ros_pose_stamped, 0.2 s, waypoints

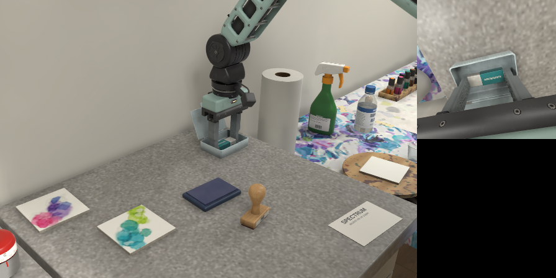R 786 -85 20, 0 0 -100, 1 100 0, 61. Camera 130 665 515, 61 -65 -44, -72 -69 2
pose: {position: {x: 0.7865, y: -0.0851, z: 0.0196}, orientation: {x: 0.005, y: 1.000, z: 0.001, w: 0.001}}
gripper: {position: 0.0609}

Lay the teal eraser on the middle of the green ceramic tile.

pose: {position: {x: 0.7862, y: -0.0856, z: 0.0206}, orientation: {x: 0.004, y: 1.000, z: 0.001, w: 0.001}}
gripper: {position: 0.0509}
